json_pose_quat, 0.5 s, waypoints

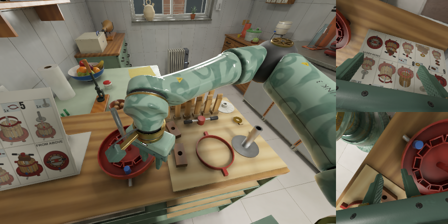R 341 -21 971, -6 6 -100, 69 72 0, 37. L 382 356 1142, 17 0 -99, 0 100 0, 110. Base. Head -16 43. Camera 171 -22 1318, 70 -20 -69, -27 -96 0
{"right": {"position": [0.341, -0.021, 0.971], "rotation": [0.040, -0.373, -0.927, -0.018], "gripper": 0.037}, "left": {"position": [0.382, 0.356, 1.142], "rotation": [0.086, 0.000, 0.996, 0.000], "gripper": 0.110}, "base": [0.000, 0.000, 0.000], "head": [-0.271, 0.755]}

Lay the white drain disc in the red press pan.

{"right": {"position": [0.350, -0.164, 0.978], "rotation": [0.127, -0.551, -0.820, -0.086], "gripper": 0.045}, "left": {"rotation": [0.086, 0.000, 0.996, 0.001]}}
